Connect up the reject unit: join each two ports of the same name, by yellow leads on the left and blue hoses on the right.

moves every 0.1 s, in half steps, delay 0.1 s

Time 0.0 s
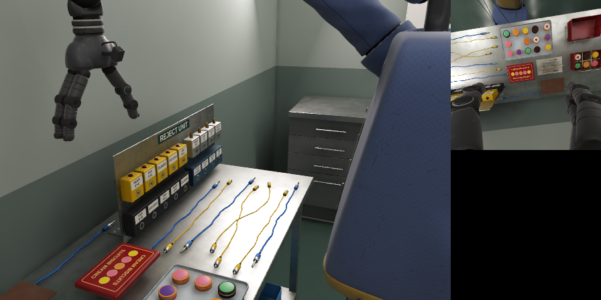C520 R435555449500600500443500418152t500408677i515590678m485590678e527453511

R502498498
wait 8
Rt500501500i500499500m500499500
Rt500509500i500491500m500491500
Rt500512500i500488500m500488500
Rt500511499i500489499m500489499
Rt500508499i500490499m500490499
Rt500506500i500489500m500489500
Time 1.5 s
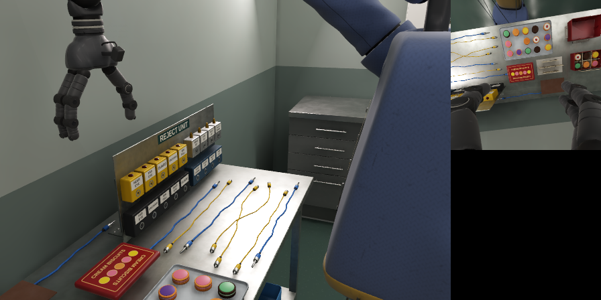C520 R435555449500600500443500418135t500420677i515578678m485578678e527453511

Rt500506500i500488500m500488500
Rt500506500i500488500m500488500
Rt500507500i500488500m500488500
R501498496t500508500i500488500m500488500
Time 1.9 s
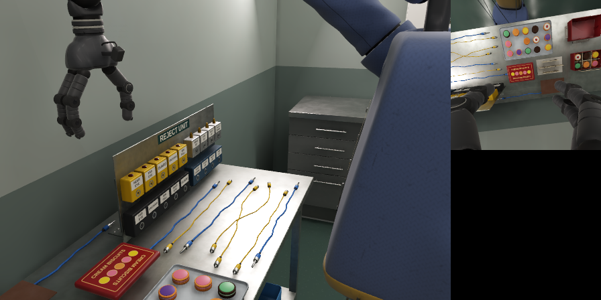C520 R435555449500600500443500418113t500428677i515564678m485564678e527453511

R503496493t500509500i500488500m500488500
Rt500509500i500488497m500488497
Rt500509500i500488492m500488492
Rt500510500i500487486m500487486
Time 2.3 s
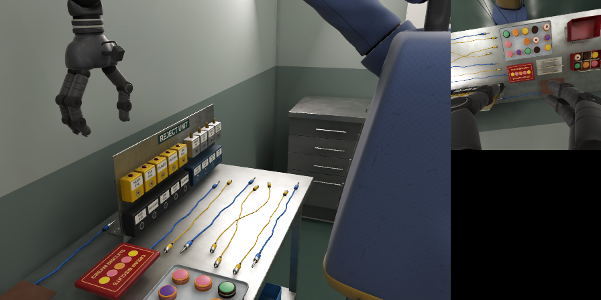C520 R436554449500600500443500418088t500438677i515549677m485549677e527453511

Rt500510500i500488486m500488486
Rt500511495i500489490m500489490
Rt500512489i500490495m500490495
Rt500512485i500493499m500493499
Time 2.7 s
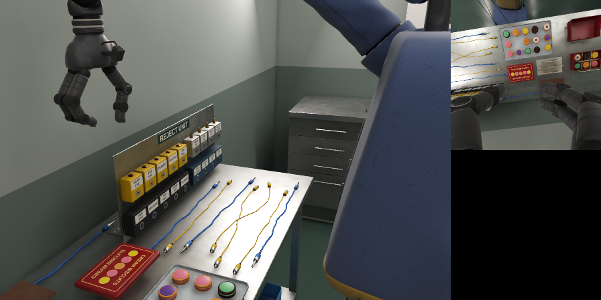C520 R436554449500600500443500418058t500451676i515532661m485532661e527453511

Rt500512487i500495500m500495500
R502500498t500509492i500496500m500496500
Rt500507497i500497500m500497500e492498503
Rt500505499e489492506
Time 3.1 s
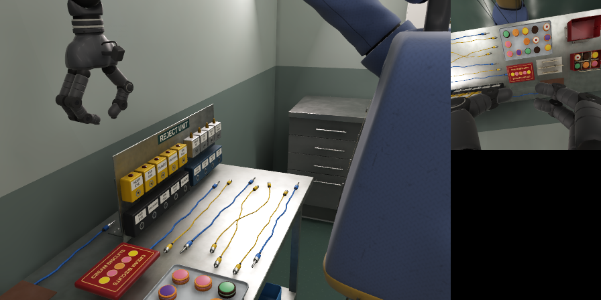C520 R436555449500600500443500418035t500467659i515525660m485525660e527453511

Rt500505500e485488508
Rt500503500e483490511
Rt500503499i500498499m500498499e483486511
Rt500501500i500499500m500499500e483484511
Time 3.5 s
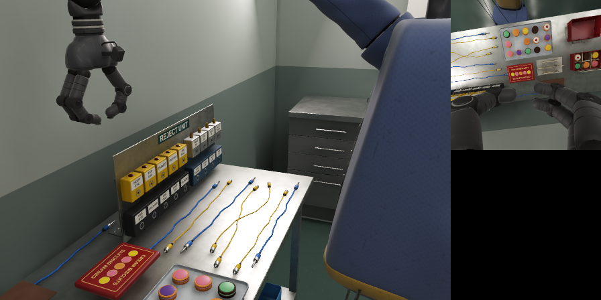C520 R436555449500600500443500418027t500473658i515523660m485523660e525450513

Rt500502499i500498499m500498499e483484511
Rt500502500i500501500m500501500e483484511
Re483484511
Rt500501501e483484511
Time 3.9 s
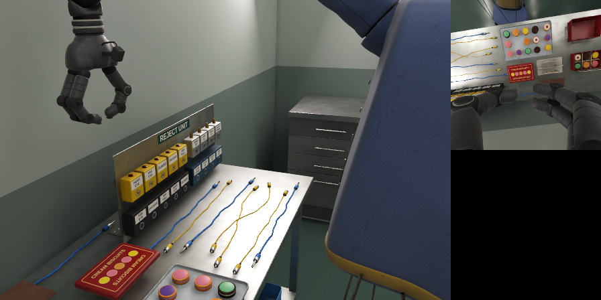C520 R436555449500600500443500418024t500475658i515521659m485521659e523446515

Re483486509
Re485488506
R503498495e487490506
R501496496e491492505
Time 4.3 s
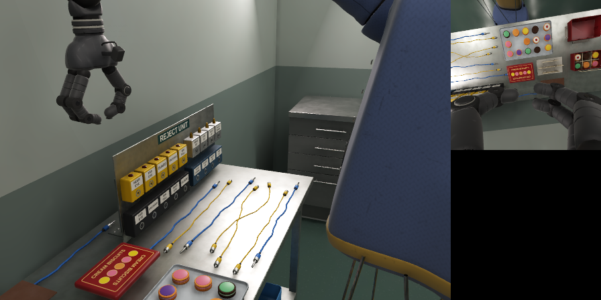C520 R435555449500600500443500418024t500476659i515523660m485523660e520442516

Re492494503
hold
hold
hold
